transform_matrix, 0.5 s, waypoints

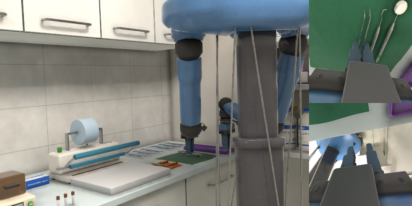R 457 -16 60, 0 0 -100, 74 -67 0, 26. L 518 173 33, 0 1 -100, 72 -70 -1, 9. Base. Camera -1376 399 418, 100 -2 -6, -3 -100 -4
right matrix: 0.670 0.743 -0.003 0.457 0.743 -0.670 0.001 -0.016 -0.001 -0.003 -1.000 0.060; gripper: 0.026
left matrix: 0.695 0.719 -0.002 0.518 0.719 -0.695 0.013 0.173 0.008 -0.011 -1.000 0.033; gripper: 0.009
base: 0.000 0.000 0.000

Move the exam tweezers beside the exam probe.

right matrix: 0.678 0.735 -0.002 0.456 0.735 -0.678 -0.003 -0.015 -0.004 0.000 -1.000 0.061
left matrix: 0.695 0.719 0.004 0.522 0.719 -0.695 0.010 0.169 0.010 -0.004 -1.000 0.015; gripper: 0.000
base: 0.000 0.000 -0.001
